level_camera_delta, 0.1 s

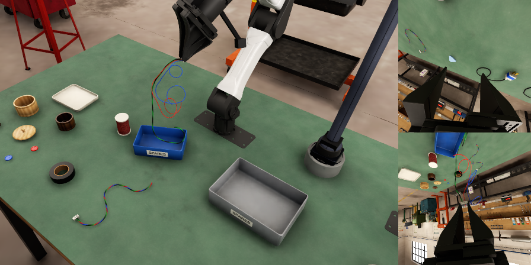R -25 392 682, -68 64 -36, 47 0 -88, 13. L 406 564 128, -49 86 -11, 69 31 -65, 75. Camera 1532, 1 68 73, 100 -2 0

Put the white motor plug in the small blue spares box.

R512500522499502501496 L500500500
